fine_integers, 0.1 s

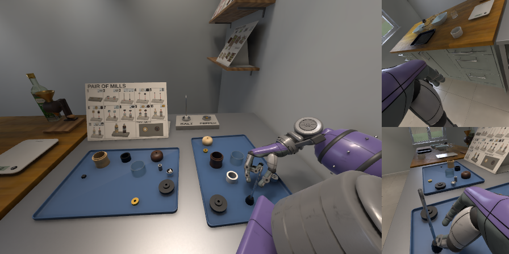R 162 -419 977, -11 64 -76, 98 20 3, 9, tips 15 30 124, 15 65 126, 7 44 75, -10 40 66. L 328 498 1136, 0 0 -100, -100 0 0, 96, tips 15 12 123, 21 -106 124, 4 -106 125, -13 -107 122. Base. Head -52 31. Camera 141 -71 1342, 53 -67 -51, -78 -62 0
16190,-41903,97686,-15950,-19884,-6214,947,1524,2966,12409,1519,6450,12569,659,4375,7459,-996,4022,6599,32794,49770,113607,22200,-22213,21,9600,1500,1197,12309,2112,-10565,12424,399,-10619,12530,-1256,-10690,12154,0,0,0,-8996,5389

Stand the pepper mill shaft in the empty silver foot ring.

15994,-40527,96087,-15965,-19874,-6230,960,1521,2965,12406,1509,6354,12565,655,4379,7473,-995,4032,6567,32781,49781,113595,22199,-22213,23,9600,1500,1196,12309,2112,-10563,12425,399,-10616,12531,-1257,-10692,12153,3,1,2,-8980,5391
